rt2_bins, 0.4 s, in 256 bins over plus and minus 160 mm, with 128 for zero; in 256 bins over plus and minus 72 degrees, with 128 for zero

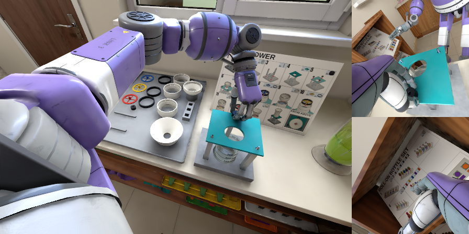R 264 -315 94, 98 21 0, 21 -98 0, 96, tips 15 -12 123, 21 106 124, 4 106 125, -13 107 122. L 518 185 166, 0 -1 -100, 50 87 -1, 18, tips 15 -28 124, 24 -59 125, 6 -63 126, -10 -43 55. Base. Head 50 46. Camera 149 61 499, 45 53 -72, 76 -65 0

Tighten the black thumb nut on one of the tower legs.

0 128 128 128 128 128 128 0 128 128 128 128 128 128 128 128 128 128 128 128 128 128 128 128 128 59 247 128 128 128 128 128 128 128 128 128 128 128 128 128 128 128 128 128
